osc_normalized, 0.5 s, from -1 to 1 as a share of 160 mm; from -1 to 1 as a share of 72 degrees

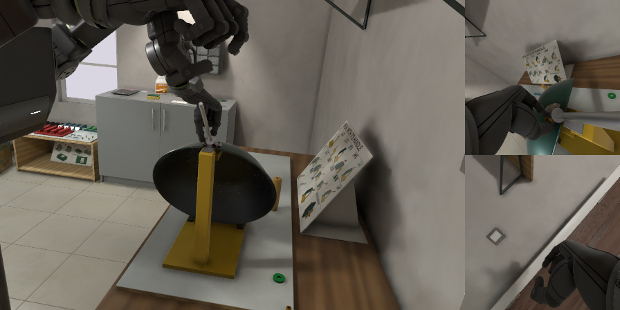R 601 -282 508, 64 0 -77, 77 0 64, 10, tips 14 23 90, 14 56 92, 5 36 62, -9 34 55, -18 33 50. L 508 100 316, 0 0 -100, -59 -81 0, 5, tips 12 -27 105, 13 -52 106, 6 -37 61, -8 -34 52, -19 -34 47. Base. Camera 661 -631 538, -12 94 -33, 99 15 8

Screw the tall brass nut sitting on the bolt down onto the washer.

[-0.001, -0.003, 0.000, 0.000, 0.000, 0.000, 0.75, 0.000, 0.000, 0.000, 0.000, 0.000, 0.000, 0.000, 0.000, 0.000, 0.000, 0.000, 0.000, 0.000, 0.000, 0.000, -0.001, -0.003, 0.001, 0.000, 0.000, 0.000, 1.00, 0.001, -0.037, 0.000, 0.000, 0.037, 0.000, 0.000, 0.002, 0.006, 0.001, 0.003, 0.024, 0.004, 0.003, 0.023, 0.000, 0.000, 0.000]
